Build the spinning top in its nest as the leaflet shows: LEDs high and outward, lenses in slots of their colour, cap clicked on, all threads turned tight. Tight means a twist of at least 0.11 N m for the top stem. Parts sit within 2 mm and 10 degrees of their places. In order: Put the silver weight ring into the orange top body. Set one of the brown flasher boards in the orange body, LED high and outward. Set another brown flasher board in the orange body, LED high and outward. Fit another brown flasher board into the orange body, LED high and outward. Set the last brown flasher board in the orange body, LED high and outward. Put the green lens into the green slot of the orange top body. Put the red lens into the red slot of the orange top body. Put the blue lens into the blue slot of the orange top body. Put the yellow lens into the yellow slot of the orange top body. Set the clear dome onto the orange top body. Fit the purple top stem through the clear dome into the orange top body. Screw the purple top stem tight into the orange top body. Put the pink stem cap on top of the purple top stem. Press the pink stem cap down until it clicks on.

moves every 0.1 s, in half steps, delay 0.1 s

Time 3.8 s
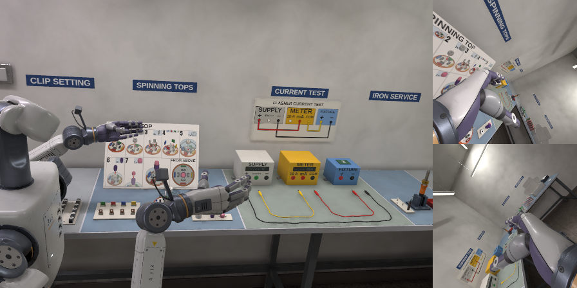C521 R515602468535488593593492464096t515488623i521606624m504606625r487607622l472604602e468681390 L429614588596485477476494403096t515512623i521394624m504394625r487393622l472396602e312666550

hold
R500498500 L500498500
R500490500e500490500 L500490500e500490500
R500480500e500480500 L500480500e500480500
R500470500e498470499 L500470500e498470499
R500464500e498464499 L500464500e500462500
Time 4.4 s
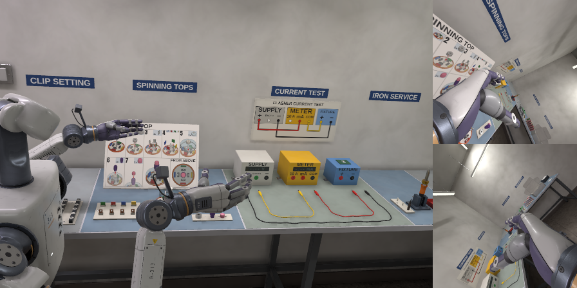C521 R515600469535488593593492464096t515488623i521606624m504606625r487607622l472604602e469679390 L429612588596485477476494403096t515512623i521394624m504394625r487393622l472396602e312664550

R500454500e502454501 L500454500e500456503
R500446500e506450505 L500446500e502454507
R500446500e505450504 L500446500e502454507
R500454500e502454501 L500454500e502456501
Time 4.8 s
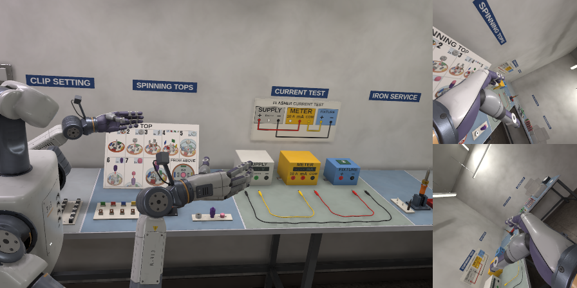C521 R515591468535488593593492464096t515488623i521606624m504606625r487607622l472604602e469670391 L429603588596485477476494403096t515512623i521394624m504394625r487393622l472396602e312655550

R500460500e498458499 L500458500e500458497
R500458500e498456499 L500458500e500456497
R500452500e502454501 L500454500e500454500
R500454500e500454500 L500456500e500454500
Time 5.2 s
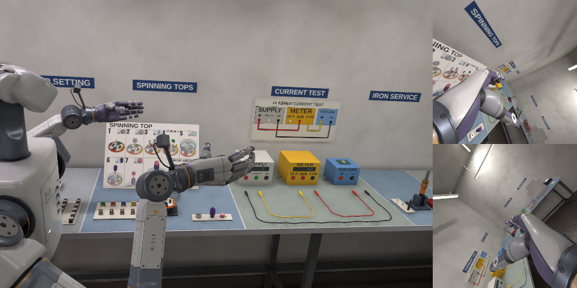C521 R515581469535488593593492464096t515488623i521606624m504606625r487607622l472604602e469661391 L429593588596485477476494403096t515512623i521394624m504394625r487393622l472396602e313646551

R500456500e500456500 L500456500e500456500
R500460500e498458499 L500458500e498458499
R500456500e500456500 L500456500e500456500
R500458500e498458499 L500458500e498458499
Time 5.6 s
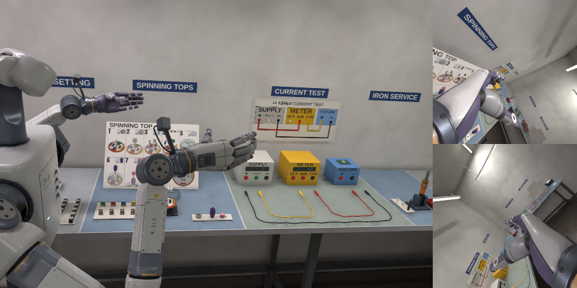C521 R515572469535488593593492464096t515488623i521606624m504606625r487607622l472604602e469651391 L429584588596485477476494403096t515512623i521394624m504394625r487393622l472396602e313636551

R500456500e500456500 L500456500e500456500
R500454500e500456500 L500454500e500456500
R500454500e500454500 L500454500e500456500
R500454500e500454500 L500456500e500454500
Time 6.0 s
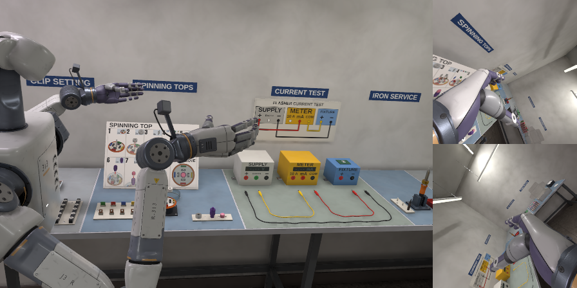C521 R515563469535488593593492464096t515488623i521606624m504606625r487607622l472604602e469642391 L429575588596485477476494403096t515512623i521394624m504394625r487393622l472396602e313627551

R500458500e500458500 L500458500e498458499
R500458500e498458499 L500458500e498458499
R500456500e500456500 L500454500e500456500
R500458500e500458500 L500456500e500456500
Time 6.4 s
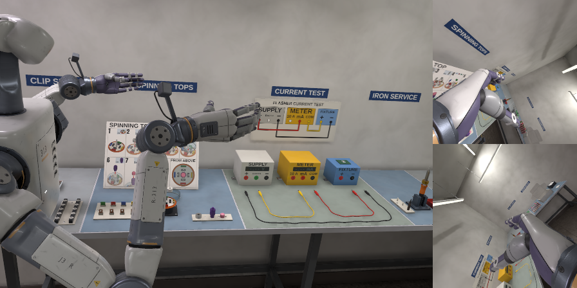C521 R515553469535488593593492464096t515488623i521606624m504606625r487607622l472604602e469633391 L429565588596485477476494403096t515512623i521394624m504394625r487393622l472396602e313618551

R498456499e500458500 L500458500e500458500
R500460500e500460500 L500460500e500460497
R500460500e498458499 L500460500e500458497
R500466500e494464498 L500466500e498460493
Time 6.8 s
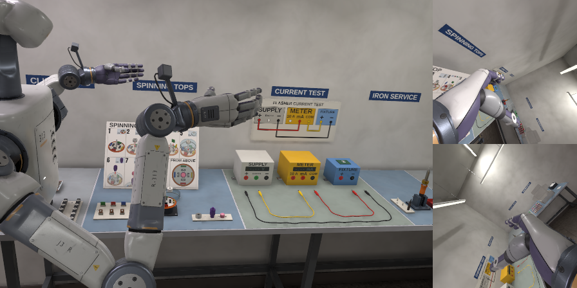C521 R515544468535488593593492464096t515488623i521606624m504606625r487607622l472604602e469624391 L429557588596485477476494403096t515512623i521394624m504394625r487393622l472396602e313609551

R500476500e493472496 L500476500e497468492
R500486500 L500484500e498482496
L500494500
hold
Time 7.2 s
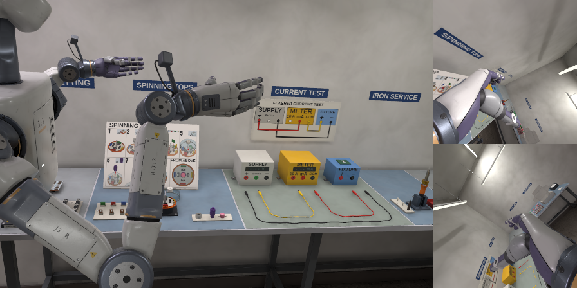C521 R515539468535488593593492464096t515488623i521606624m504606625r487607622l472604602e468618390 L429551588596485477476494403096t515512623i521394624m504394625r487393622l472396602e312602549

hold
hold
hold
B501500501
R500498500 B503500505
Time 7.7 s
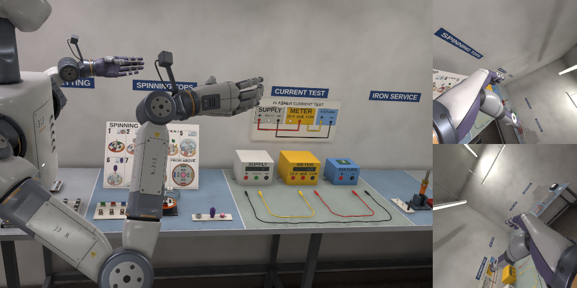C521 R515539469535488593593492464096t515488623i521606624m504606625r487607622l472604602e468618390 L429551588596485477476494403096t515512623i521394624m504394625r487393622l472396602e312603550

B507500512
R502500501 B512500519
B517500527
B521499534
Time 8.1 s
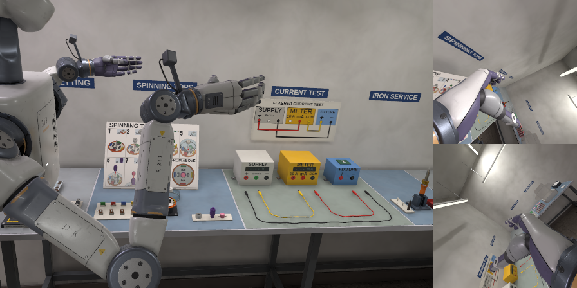C521 R516539473532488594594492467096t515488623i521606624m504606625r487607622l472604602e473618393 L427551590597485480479494402096t515512623i521394624m504394625r487393622l472396602e312603548

B526498541
L501500498 B531498547
B536496553
B540494558
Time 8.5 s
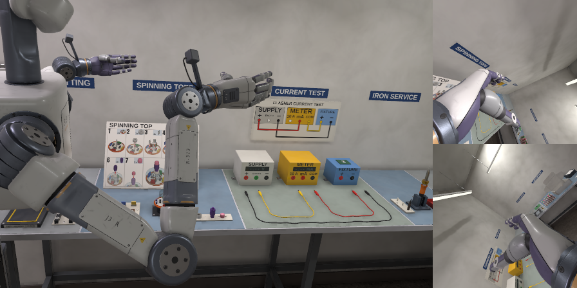C521 R525539493520488597597492479096t515488623i521606624m504606625r487607622l472604602e495618411 L420551597599485493492494400096t515512623i521394624m504394625r487393622l472396602e312603539

B545492564
B550488569
B553484573
B557481578
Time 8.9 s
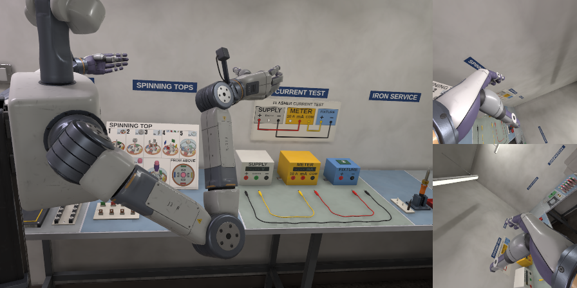C521 R533539518504488599600492495096t515488623i521606624m504606625r487607622l472604602e515618429 L414551604598485509508494401096t515512623i521394624m504394625r487393622l472396602e316603530

B559477581
B562471584
B562466586
B561462587
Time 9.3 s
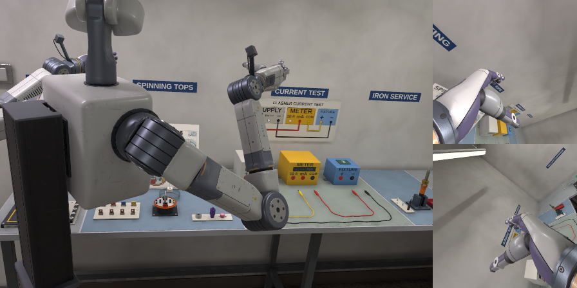C521 R542539551481488597598492518096t515488623i521606624m504606625r487607622l472604602e544618459 L406551606594485532531494405096t515512623i521394624m504394625r487393622l472396602e328603512

B559457588
B558453589
B554450588
B549448587
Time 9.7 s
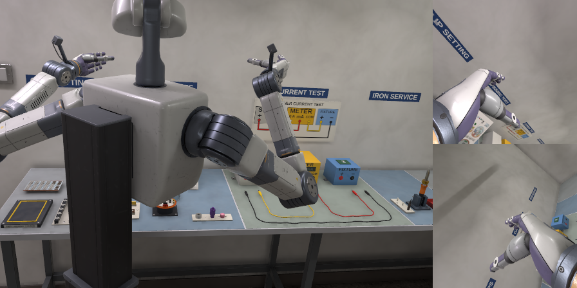C521 R546539581457488589590492543096t515488623i521606624m504606625r487607622l472604602e571618493 L401551600583485554554494416096t515512623i521394624m504394625r487393622l472396602e348603489

B545446586
B540445585
B534445581
B530446579
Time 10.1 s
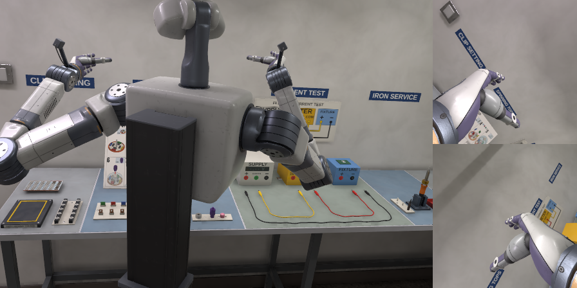C521 R545539603436488576577492563096t515488623i521606624m504606625r487607622l472604602e591618524 L399551586567485573573494432096t515512623i521394624m504394625r487393622l472396602e375603466

B525448575
B520452571
B516456565
B512459560
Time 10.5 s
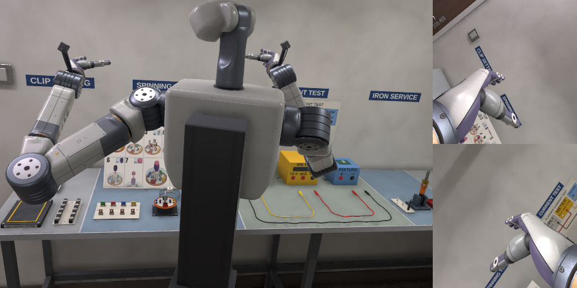C521 R539539616421488560561492579096t515488623i521606624m504606625r487607622l472604602e600618549 L400551568549486586586494449096t515512623i521394624m504394625r487393622l472396602e403603445

B509463554
B507468549
B504473543
B502478535
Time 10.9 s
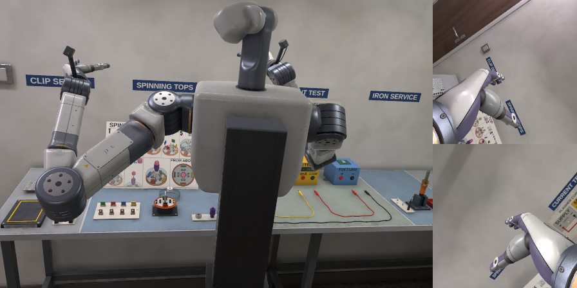C521 R532539621412488547548492587096t515488623i521606624m504606625r487607622l472604602e603618565 L403551551535485593593494464096t515512623i521394624m504394625r487393622l472396602e425603431

B502482528
B501487521
B500492514
B500496507
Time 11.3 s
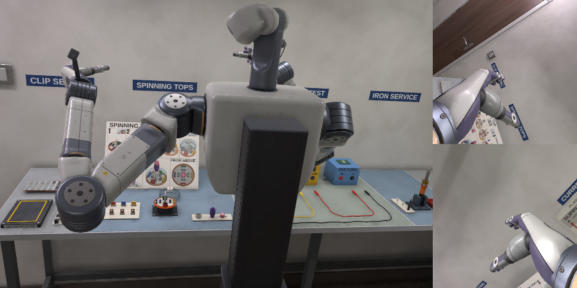C521 R527539622408488539540492591096t515488623i521606624m504606625r487607622l472604602e603618573 L405551540526485595596494473096t515512623i521394624m504394625r487393622l472396602e439603422

hold
hold
hold
hold
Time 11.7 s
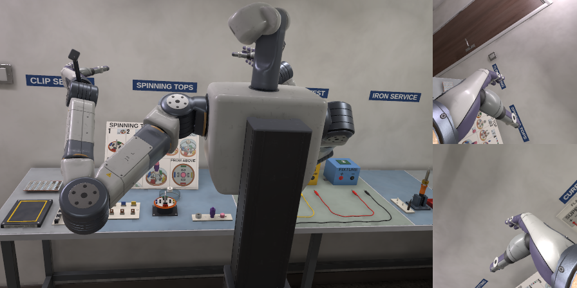C521 R526539622408488538539492592096t515488623i521606624m504606625r487607622l472604602e603618573 L404551539526485596596494473096t515512623i521394624m504394625r487393622l472396602e439603422

hold
hold
L499504502
L495514503497498497500
